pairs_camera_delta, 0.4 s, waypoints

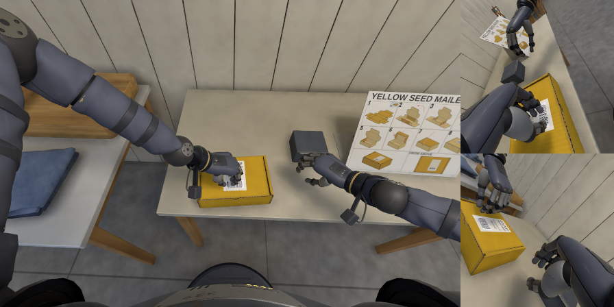R 232 66 630, -26 25 93, -56 -82 6, 25, tips 15 27 124, 21 67 125, 4 67 125, -13 67 122, -27 70 109. L -6 92 636, 5 56 83, -97 23 -9, 13, tips 15 -33 124, 21 -61 125, 4 -61 125, -12 -61 122, -27 -63 109. Base. Head 0 55. Camera 696, 0 -57 -82

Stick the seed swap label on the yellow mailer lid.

R: position x=-1 y=+0 z=-1 rotation rx=+0.0 ry=+0.1 rz=+0.0 grip=+67 thumb thumb_x=+0 thumb_y=-36 thumb_z=-1 index index_x=+0 index_y=+36 index_z=+0 middle middle_x=+0 middle_y=+35 middle_z=+0 ring ring_x=+0 ring_y=+33 ring_z=+0 little little_x=+0 little_y=+30 little_z=-4 | L: position x=-86 y=-20 z=-25 rotation rx=+1.1 ry=-2.2 rz=-7.9 grip=+71 thumb thumb_x=+0 thumb_y=+38 thumb_z=+0 index index_x=+0 index_y=-37 index_z=+0 middle middle_x=+0 middle_y=-38 middle_z=+0 ring ring_x=+0 ring_y=-36 ring_z=+1 little little_x=-1 little_y=-35 little_z=-4 | base forward=+0 left=+0 turn_left=+0.0
